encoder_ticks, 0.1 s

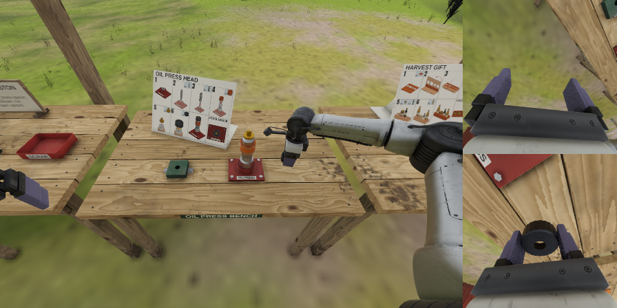R joints 99 77 -111 96 -90 77 -19, 463 -524 877, 0 0 -100, 60 -80 0, 57. L joints 115 35 -98 91 -70 91 52, 552 160 1127, 7 -8 -99, -7 -99 8, 94. Torso joints 258. Base. Head -38 47. Camera 223 -49 1407, 54 -42 -73, -62 -79 0
3169,2927,787,3139,1028,2927,1832,57,3358,2447,939,3085,1249,3078,2642,94,258,0,0,2048,1614,2580

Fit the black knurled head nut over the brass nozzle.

3213,2896,835,3138,1054,3014,1633,47,3358,2447,939,3085,1249,3078,2642,94,258,0,0,2048,1614,2580
